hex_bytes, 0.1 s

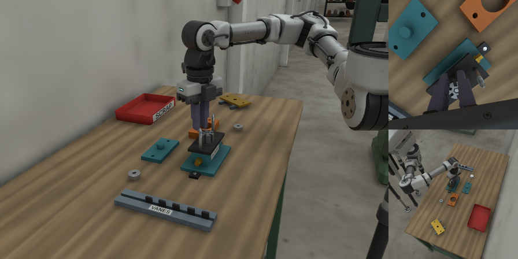R 9 341 743, 0 100 0, 80 0 61, 15. Base. Camera 1316, -1 43 90, 100 2 0

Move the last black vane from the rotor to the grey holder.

7FF80382D800800800DDA800800800
